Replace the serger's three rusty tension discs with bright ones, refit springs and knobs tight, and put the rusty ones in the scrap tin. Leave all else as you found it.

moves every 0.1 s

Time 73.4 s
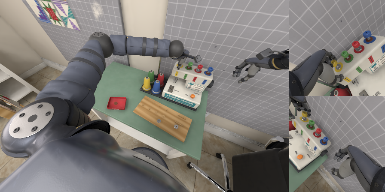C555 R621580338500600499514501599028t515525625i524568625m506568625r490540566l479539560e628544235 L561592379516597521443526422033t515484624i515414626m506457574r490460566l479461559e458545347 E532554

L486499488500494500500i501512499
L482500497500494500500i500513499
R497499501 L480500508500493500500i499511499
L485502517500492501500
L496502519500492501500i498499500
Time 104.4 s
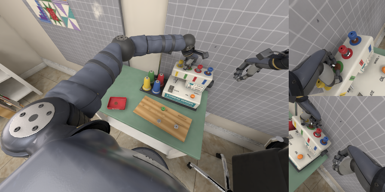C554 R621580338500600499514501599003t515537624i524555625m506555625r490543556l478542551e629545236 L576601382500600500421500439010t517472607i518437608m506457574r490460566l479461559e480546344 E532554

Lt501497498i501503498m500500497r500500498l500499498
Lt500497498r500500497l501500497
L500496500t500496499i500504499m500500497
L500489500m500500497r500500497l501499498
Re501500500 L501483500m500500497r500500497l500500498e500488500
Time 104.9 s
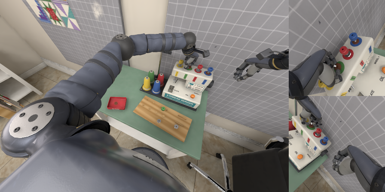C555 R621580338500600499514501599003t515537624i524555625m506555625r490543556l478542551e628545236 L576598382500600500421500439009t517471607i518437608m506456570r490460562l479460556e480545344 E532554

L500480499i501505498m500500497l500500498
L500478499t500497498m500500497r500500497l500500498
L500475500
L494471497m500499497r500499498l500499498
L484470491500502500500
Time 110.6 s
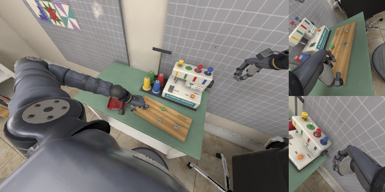C554 R621580338500600500514501599003t515537624i524555625m506555625r490543556l478542551e629543236 L496638322499600500401499487022t516479606i517427607m506456574r490460565l478461560e398555323 E532554

L548500482
L547500482
L547500482
L545502482
L535512486e540523511
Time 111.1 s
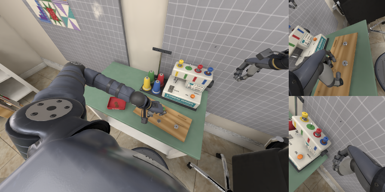C555 R621580338500600499514501599003t515537624i524555625m506555625r490543556l478542551e628543236 L522639312500600500401499486022t516479606i517427607m506456574r490460566l478461560e423569337 E532554

L524522490e529520505
Rt500509497 L511523495
L502518498
Rm500495498 L499509500
L500503500
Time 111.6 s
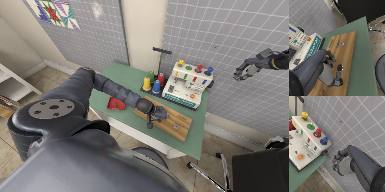C554 R621580338500600499514501599003t515537624i524555625m506555625r490543556l478542551e629543236 L526648310500600500401500486022t516479606i517427607m506456574r490460566l478461560e431577337 E532554

L500500500
hold
hold
hold
L501507500
L501513501
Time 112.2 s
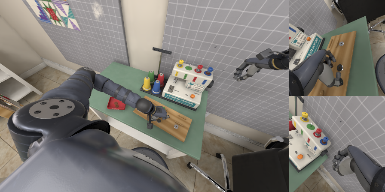C554 R621580338500600499514501599003t515537624i524555625m507555625r490543556l478542551e629543236 L527649310500600500401500486022t516479606i517427607m506456574r490460566l478461560e431578337 E532554

L501513500
L500510500
L500506500
hold
Li499500501
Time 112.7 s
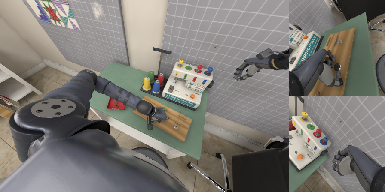C554 R621580338500600499514501599003t515537624i524555625m507555625r490543556l478542551e629543236 L527654310500600500401500486022t516479606i517427607m506456574r490460566l478461560e432580336 E532554

hold
Lt501496500i500503501
Lt501495500i501504501
hold
Lt500497500i500504500
Li500504500
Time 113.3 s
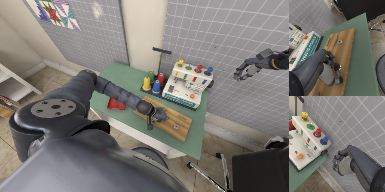C554 R621580338500600499514501599003t515537624i524555625m507555625r490543556l478542551e629543236 L527654310500600500401500486015t517474606i517431607m506456574r490460566l478461560e432580336 E532554

Li500504500
Lt500498500i500504501
Lt500497500i500504501
Lt500496500i500504501
Lt500501500i500501500
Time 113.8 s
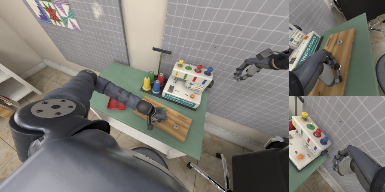C554 R621580338500600499514501599003t515537624i524555625m507555625r490543556l478542551e629543236 L527654310500600500401500486010t517472607i518436608m506456574r490460566l478461560e432580336 E532554

Lt501499499i501502499m500500499r500500499l501500499
Lt501498498i501503498m500500497r500500497l501500497
L499500500t501496499
L500496500i500504499m500500497r500500497
L500490500m500500497r500500497l500500497
L501481501m500500497
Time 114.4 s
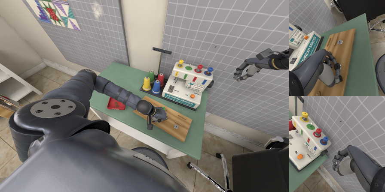C554 R621580338500600499514501599003t515537624i524555625m507555625r490543556l478542551e629543236 L527652310500600500401500486010t518472607i518437607m506456570r490460562l479461556e431579336 E532554

L502473502500499500500t500496498m500500497r500500497
L504464506500497500500m500500497l501499498e502480509
L508457512500496500500
L514456520499495501500m500500497r500499498l500499498
L519459527499494501500
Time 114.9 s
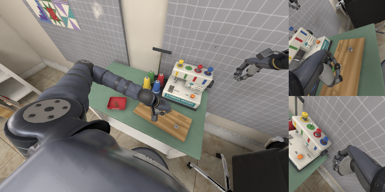C554 R621580338500600499514501599003t515537624i524555625m507555625r490543556l478542551e629543236 L530632316499600499402499480010t518471607i518436608m506456566r490460559l479460553e433568341 E532554

Rt501509498 L522463532500493501500
L523465534500492501500m500499500r500498499l500499499
L523465534499491501500
L523465534500491501500e520478508
L523465534500491501500
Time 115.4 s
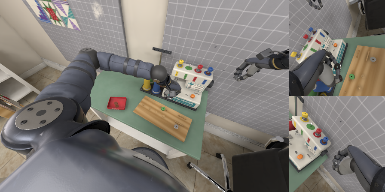C555 R621580338500600499514501599003t515537625i524555625m507555625r490543556l478542551e629543236 L543612334498600498406497465010t518471607i518436608m506455565r490458557l478459552e443557346 E532554

L523465534500491501500
L523465533500491501500
L523465533500491501500
L524465535500491501500
L524468536500492501500
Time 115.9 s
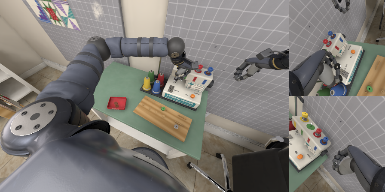C554 R621580338500600499514501599003t515537625i524555625m507555625r490543556l478542551e629543236 L556592353496600497414494449010t518471607i518436608m506455565r490458557l478459552e456548348 E532554

Re500500499 L526473537500493501500e531484499
Re499500500 L528479539500493501500e535486497
L529488542501494500500e539491495
L529497542501495500500
L525506535
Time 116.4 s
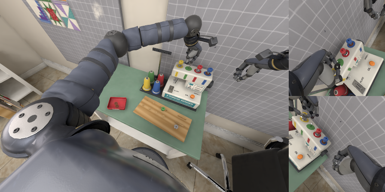C554 R621581338500600500514500599003t515537625i524555625m507555625r490543556l478542551e629543235 L571584375494600495421493440010t518471607i518436608m506455565r490458557l478459552e476543345 E532554

L518515525501498500500
L509517514
L502516505
L499510501
hold
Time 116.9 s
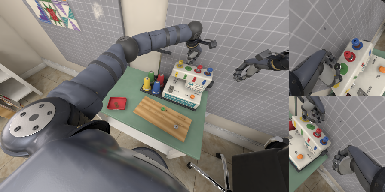C555 R621581338500600499514501599003t515537625i524555625m507555625r490543556l478542551e629543235 L577591382494600496422493438010t518471607i518436608m506455565r490458557l478459552e484546343 E532554

Lt499497498
hold
hold
L499501500
L499502500
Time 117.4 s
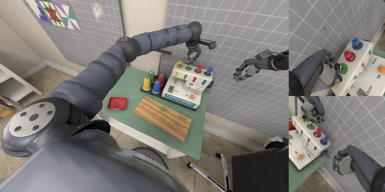C554 R621581338500600499514501599003t515537625i524555625m507555625r490543556l478542551e629544235 L576591382494600496422493438010t517471607i518436608m506455565r490458557l478459552e484547343 E532554

L499504500
L500506500
L500507500
L500507500
L500511500
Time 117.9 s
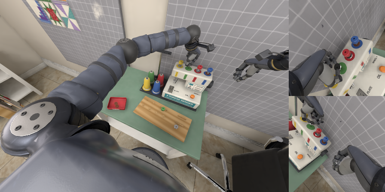C554 R621581338500600499514501599003t515537625i524555625m507555625r490543556l478542551e629543235 L576594382494600496422493438010t517471607i518436608m506455565r490458557l478459552e484548343 E532554

L500514500
L500514500
L499512500
hold
L500502499
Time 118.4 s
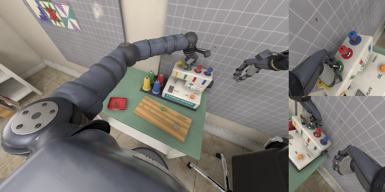C555 R621581338500600499514501599003t515537625i524555625m507555625r490543556l478542551e629543235 L576601382494600496422493438010t517471607i518436608m506455565r490458557l478459552e484552343 E532554

hold
L500500500
Li501503499
Rt501510497i499497500 L500500500500498500500t500499500i500501500
L500499500500496500500t500501500i500499500
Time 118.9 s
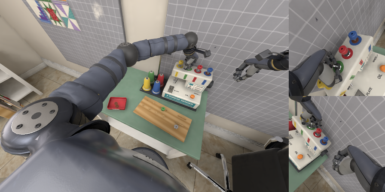C554 R621581338500600499514501599003t515537625i524556625m507555625r490543556l478542551e629544235 L576601382494600496422493437010t517471607i518436608m506455565r490458557l478459552e484552343 E532554

L500494500t500503500i500498500
Rt500509497i499495498 L500488500t500504501i500496500e501491501
L500479500t499507500i499493500m500500502r500501502l500501501e500485501
L499470498t500506500i499493500m500501505r500501504l500500503
L495463491m500501507l500500504
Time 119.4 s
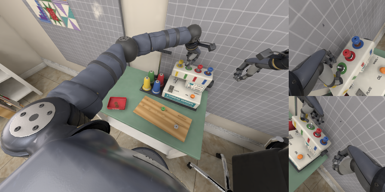C555 R621580338500600499514501599003t516537624i524555626m507555625r490543556l478542551e628543235 L576591382495600496424493436020t516478607i517429608m506456567r490459559l478459553e484546343 E532554

R499499501 L491463481m500501506l500501503
R493499506 L485477468500500499500m500500504r500500502l500501502
R486499512 L480495458501500499500m500500503l500500502
R478500520 L477511456501500499500r500500502l500500502e468503507
R473500527 L476522459500500499500r500500502e470507505
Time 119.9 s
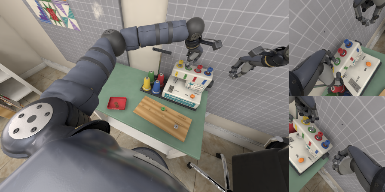C554 R615581343500600499514501599003t516537624i524555625m507555625r490543556l478542551e626543241 L568584364496600498424496435022t517479607i517427608m506456574r490459562l478459557e470543347 E532554

R468500531 L476531465500500499500e474514504
R466499533 L477537469501500499500r500501503l501501502
R465497535 L478538472
R464499535 L478539474500501499500
R464499534t500510496 L480536477500500499500e482517499
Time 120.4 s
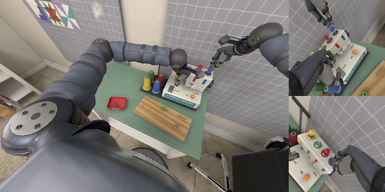C554 R597579362500600499514501599003t516537624i524555625m507555625r490543556l478542551e613542261 L555602347499600499424499435022t517479607i517427608m506456574r491460566l479461559e457552347 E532554

R464499534t500511496 L483532480500500499500e488514498
R465499534 L488524485
R467500532i498495498 L492516489
R475507524 L495508495
R483513516
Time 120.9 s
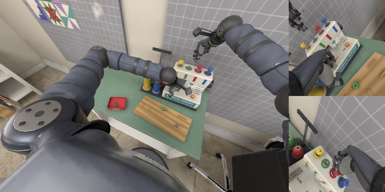C555 R579580379500600499514501599003t516538624i524556625m507555625r490543556l478542551e593541277 L549614340500600499424500435022t517479607i517427608m506456574r490460566l479461560e452557347 E532554

R492515508
R498512502t500509497i499495498
R501506499t499507498i499496499m499496499
hold
R500500500
